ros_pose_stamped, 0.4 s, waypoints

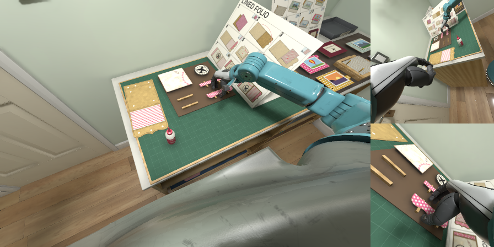R 493 -359 42, 0 0 -100, 100 1 0, 44, tips 15 17 124, 21 77 126, 4 76 125. L 380 340 295, 0 0 -100, -58 82 0, 0, tips 32 -78 94, 29 -110 121, 5 -40 64. Base. Camera 135 -28 531, 46 -21 -86, -41 -91 0
right_pose: {position: {x: 0.4925, y: -0.3586, z: 0.0418}, orientation: {x: 0.702, y: 0.712, z: -0.001, w: 0.001}}
right_gripper: {position: 0.0442}
right_thumb: {thumb_x: 0.0154, thumb_y: 0.0173, thumb_z: 0.1245}
right_index: {index_x: 0.0211, index_y: 0.0766, index_z: 0.1255}
right_middle: {middle_x: 0.0042, middle_y: 0.0765, middle_z: 0.1255}
left_pose: {position: {x: 0.3801, y: 0.3399, z: 0.2953}, orientation: {x: 0.302, y: -0.953, z: 0.002, w: 0.001}}
left_gripper: {position: 0.0000}
left_thumb: {thumb_x: 0.0324, thumb_y: -0.0778, thumb_z: 0.0941}
left_index: {index_x: 0.0290, index_y: -0.1099, index_z: 0.1213}
left_middle: {middle_x: 0.0055, middle_y: -0.0400, middle_z: 0.0639}
base: {forward: 0.0000, left: 0.0000, turn_left: 0.000}

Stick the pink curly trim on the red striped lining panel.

right_pose: {position: {x: 0.4924, y: -0.3585, z: 0.0333}, orientation: {x: 0.702, y: 0.712, z: -0.001, w: 0.002}}
right_thumb: {thumb_x: 0.0153, thumb_y: 0.0176, thumb_z: 0.1245}
right_index: {index_x: 0.0211, index_y: 0.0759, index_z: 0.1255}
right_middle: {middle_x: 0.0042, middle_y: 0.0764, middle_z: 0.1255}
left_pose: {position: {x: 0.3801, y: 0.3397, z: 0.2954}, orientation: {x: 0.302, y: -0.953, z: 0.002, w: 0.001}}
left_thumb: {thumb_x: 0.0323, thumb_y: -0.0777, thumb_z: 0.0940}
left_index: {index_x: 0.0289, index_y: -0.1097, index_z: 0.1214}
left_middle: {middle_x: 0.0054, middle_y: -0.0400, middle_z: 0.0638}
